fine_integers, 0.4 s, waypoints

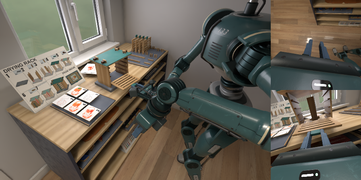R 516 -111 53, 85 -52 0, -52 -85 0, 31. L 404 398 228, 42 0 -91, -46 -87 -21, 24. Base. Camera 349 721 654, 16 -79 -60, -98 -18 -2
51646,-11146,5333,19136,-5402,19094,3106,40409,39834,22804,-28659,7708,-6274,2370,0,0,0

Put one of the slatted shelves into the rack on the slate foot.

52194,-11958,5419,19302,-5209,19213,12,40382,39815,22814,-28660,7709,-6276,2370,2,1,1
